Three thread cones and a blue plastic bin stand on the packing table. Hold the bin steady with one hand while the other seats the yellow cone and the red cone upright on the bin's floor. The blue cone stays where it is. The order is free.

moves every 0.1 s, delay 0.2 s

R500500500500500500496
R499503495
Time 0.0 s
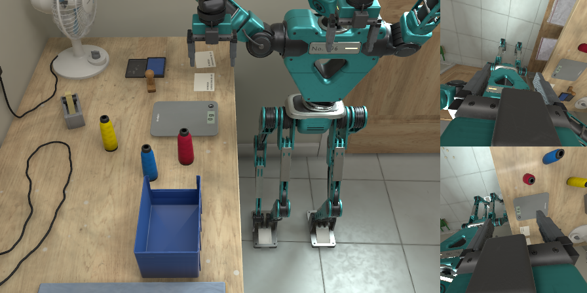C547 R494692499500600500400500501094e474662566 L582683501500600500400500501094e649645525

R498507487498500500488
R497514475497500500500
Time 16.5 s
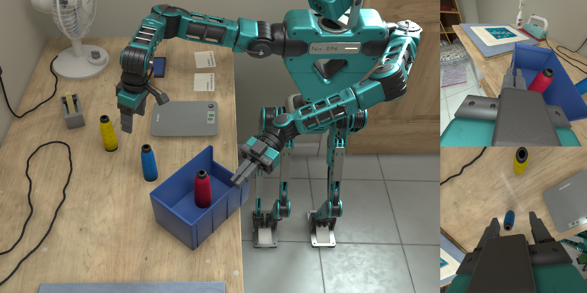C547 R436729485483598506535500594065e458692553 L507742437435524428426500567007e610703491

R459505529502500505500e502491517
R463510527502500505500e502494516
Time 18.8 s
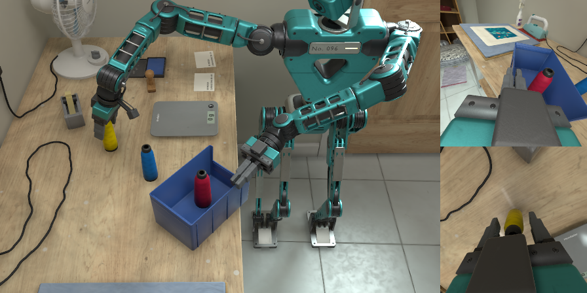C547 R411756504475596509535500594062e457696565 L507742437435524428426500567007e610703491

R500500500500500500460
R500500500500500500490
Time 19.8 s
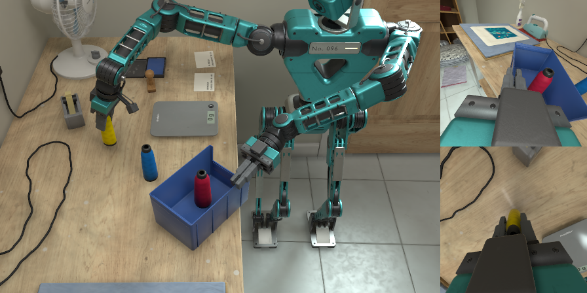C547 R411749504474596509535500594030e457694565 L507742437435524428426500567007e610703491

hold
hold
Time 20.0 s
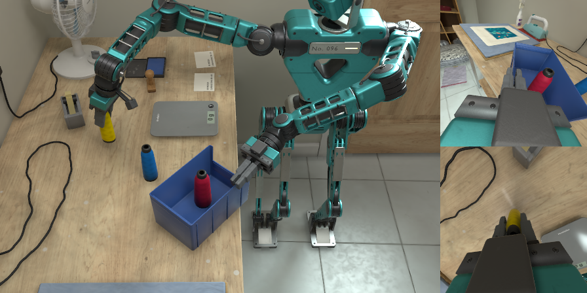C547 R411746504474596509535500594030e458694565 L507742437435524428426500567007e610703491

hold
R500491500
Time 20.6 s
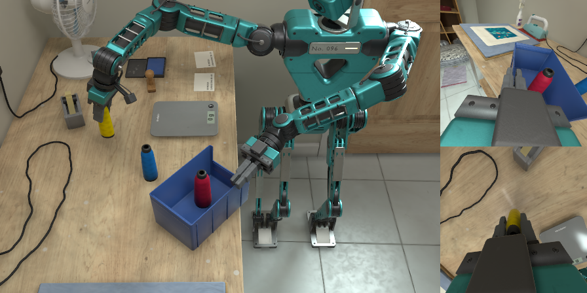C547 R411740504474596509535500594030e458693565 L507742437435524428426500567007e610703491

R515463483500494500500
R518473478500488500500
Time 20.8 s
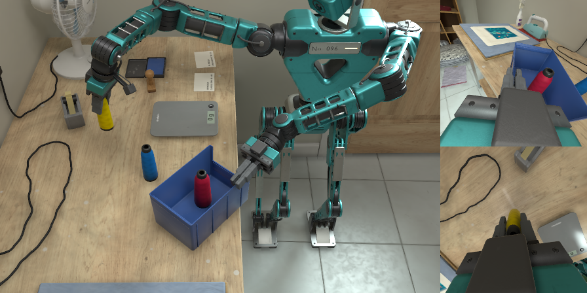C547 R412730502474596509534500594030e458692563 L507742437435524428426500567007e610703491

R520482476500484500500
R522489473500482500500
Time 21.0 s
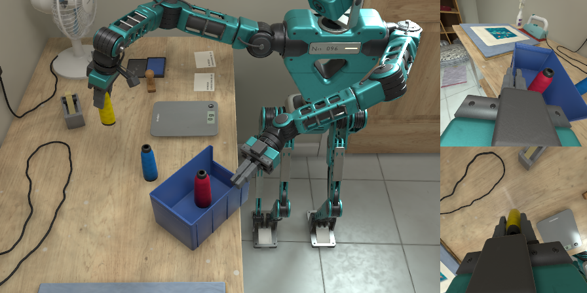C547 R416723498473596508528500596030e459689560 L507742437435524428426500567007e610703491

R524493471499482499500
R527495468499482499500
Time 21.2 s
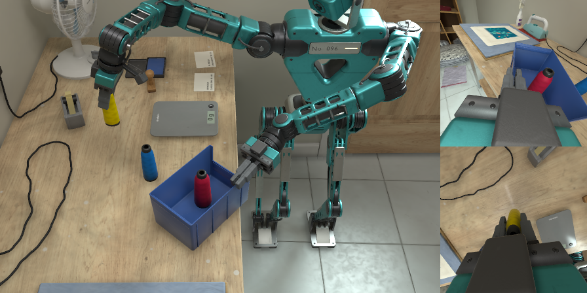C547 R420719492472596505515500599030e460685558 L507742437435524428426500567007e610703491

R528497467500482500500
R529498466500482500500
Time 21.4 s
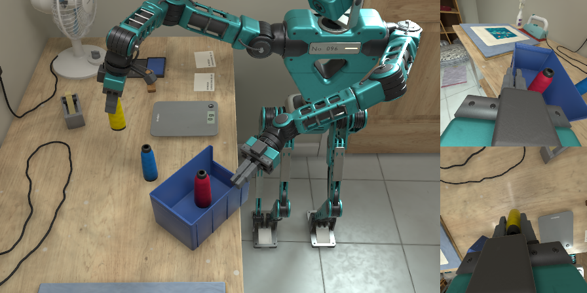C547 R426718486473596500501500600030e461682555 L507742437435524428426500567007e610703491

R529498466499482500500
R529497467499482500500
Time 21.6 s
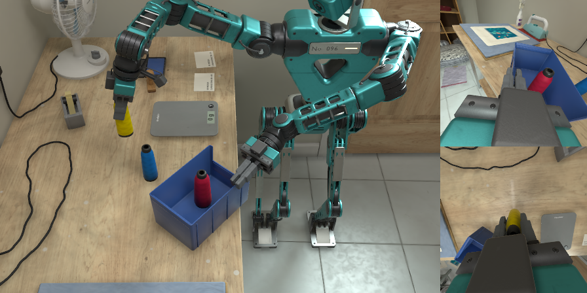C547 R432718478472596497487499599030e463680551 L507742437435524428426500567007e610703491

R529497467500482500500
R528497467500482500500
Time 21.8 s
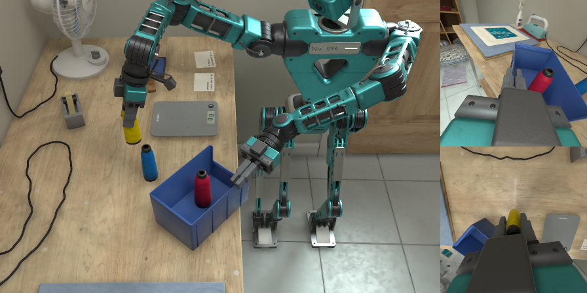C547 R439717470473596493474500596030e465677547 L507742437435524428426500567007e610703491

R528498467499483500500
R529498467499483500500
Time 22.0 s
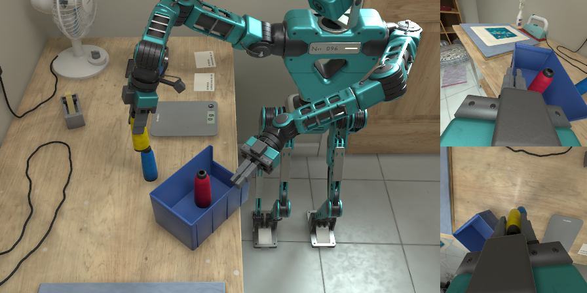C547 R445717463474596490460499592030e468675542 L507742437435524428426500567007e610703491

R529497467500482500500
R529498467500482499500
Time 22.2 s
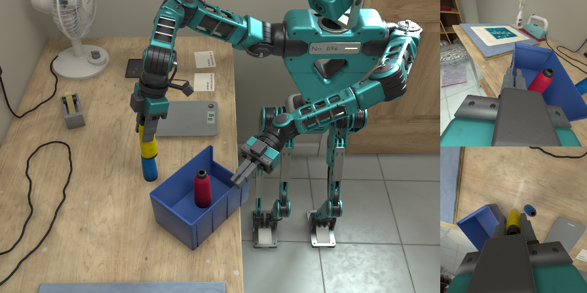C547 R452716455476596486449500586030e470673537 L507742437435524428426500567007e610703491

R527500468499482499500
R525504472499482500500
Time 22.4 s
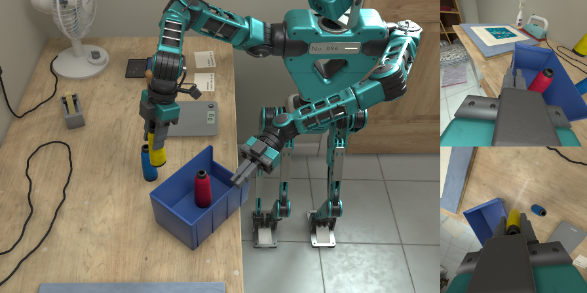C547 R458716447478596483437499578030e474672531 L507742437435524428426500567007e610703491

R523508475500483500500
R520515477500485500500
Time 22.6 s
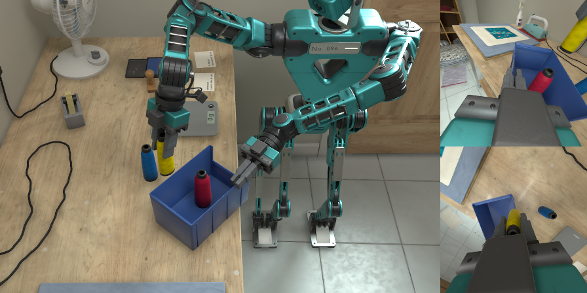C547 R464716440481596480427500568030e477671526 L507742437435524428426500567007e610703491

R518524479500488500500
R514535484499493500500
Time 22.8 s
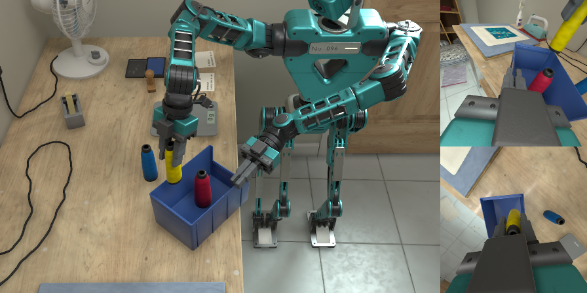C547 R469719435484596478418500558030e479672521 L507742437435524428426500567007e610703491

R510544489
R505549495500500500500
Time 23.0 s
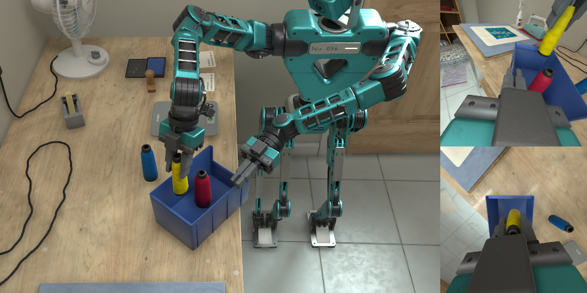C547 R473725430486596477414500551030e481674517 L507742437435524428426500567007e610703491

R502548498e493517494
R500541500
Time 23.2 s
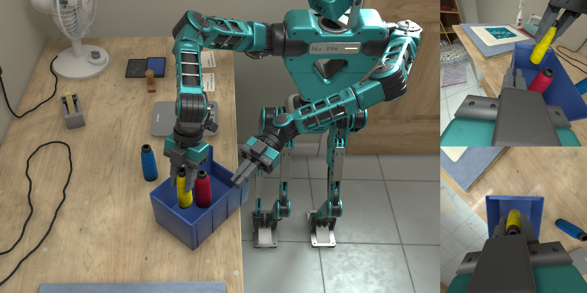C547 R474736428486596476414500550030e481677515 L507742437435524428426500567007e610703491

R500530501
R500519501
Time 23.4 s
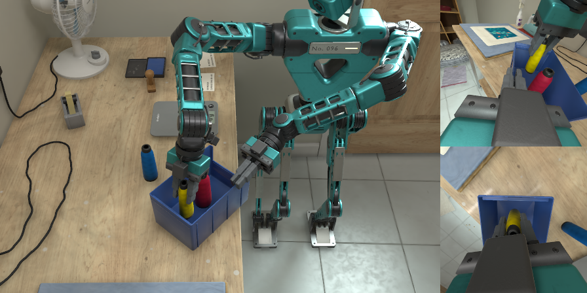C547 R475746428486596477414500551030e479681514 L507742437435524428426500567007e610703491

R500512500
R500508500
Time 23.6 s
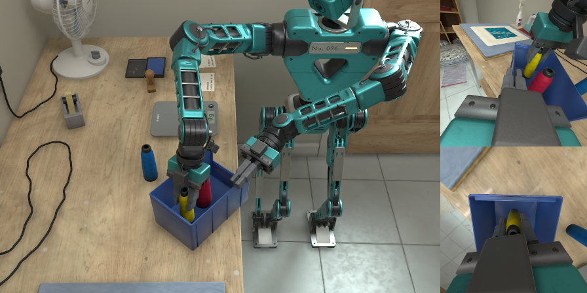C547 R475752428486596476414500550030e478683513 L507742437435524428426500567007e610703491

R500504500500500500528
hold
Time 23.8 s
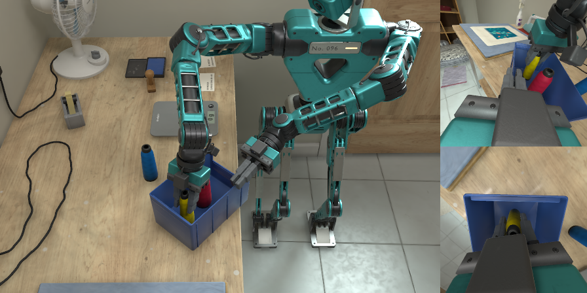C547 R475755428486596476414500551030e478684513 L507742437435524428426500567007e610703491

hold
hold
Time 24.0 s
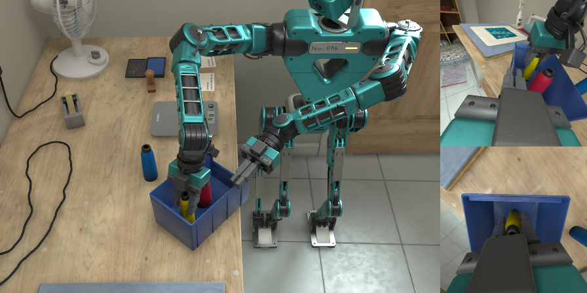C547 R475755428486596476414500550038e478684513 L507742437435524428426500567007e610703491

hold
hold
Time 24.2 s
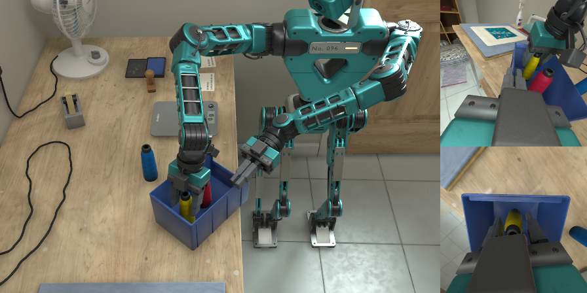C547 R475755428486596476414500550056e478684513 L507742437435524428426500567007e610703491

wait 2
R500491500 L500500500500500500533
R500480500
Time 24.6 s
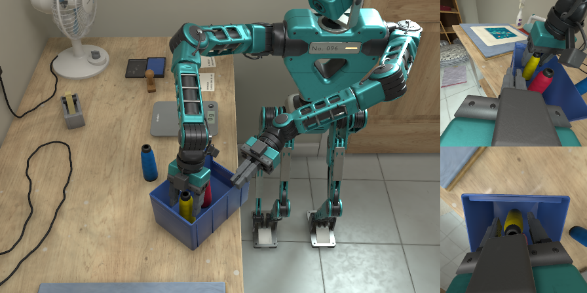C547 R475755428486596476414500551058e478684513 L507742437435524428426500567007e610703491

R503467500
R507458501500501500495 L501499501
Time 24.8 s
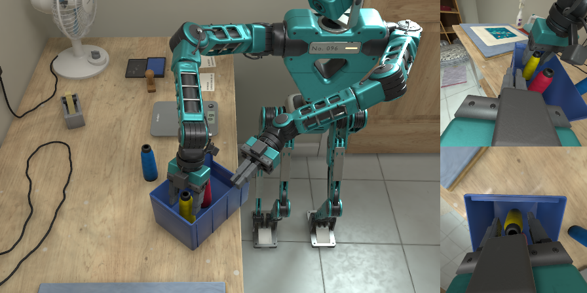C547 R475752428486596476414500551058e478684513 L507742437435524428426500567012e610703491

R516456502497503502500 L505494505
R525459502494505504489 L510488510500500500513
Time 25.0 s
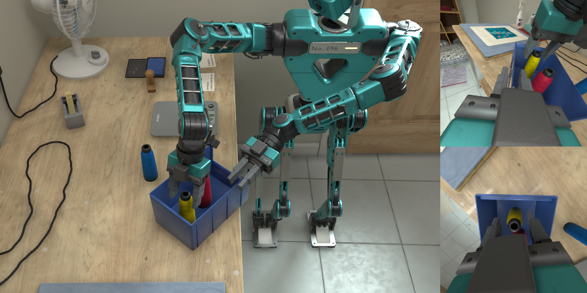C547 R475744428486596476414500551058e479681514 L507742437435524428426500567030e610703491

R534472504492508506500e509481508 L516481519
R540486504490511508494e506490503 L522476525500500500533
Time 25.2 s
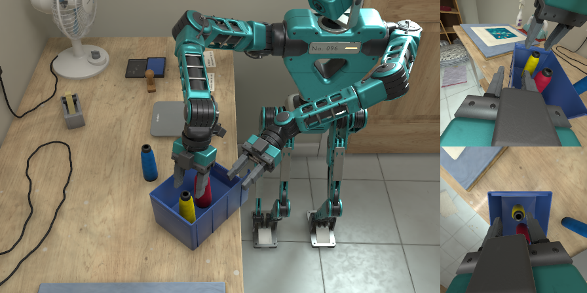C547 R480734429483595473415500553049e480677516 L508741439435524428426500567044e611702491

R538499504490510507500e504498497 L525476528
R532507503492508505500e504503493 L525479528500500500538
